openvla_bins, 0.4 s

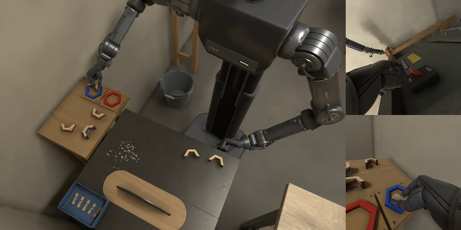R -370 -145 1161, 3 82 57, -100 8 -5, 0, tips 13 31 105, 13 48 105, 6 37 53, -9 36 48, -19 35 44. L 218 185 1103, -66 75 -10, 72 59 -35, 0, tips 28 -65 79, 24 -92 102, 4 -33 53, -8 -31 49, -19 -31 46. Base. Camera 1878, -2 -49 -87

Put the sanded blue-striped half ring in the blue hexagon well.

129 129 130 128 128 128 0 128 128 128 128 128 128 128 128 128 128 128 128 128 128 128 128 128 128 128 128 128 0 128 128 128 128 128 128 128 128 128 128 128 128 128 128 128 128 128 128
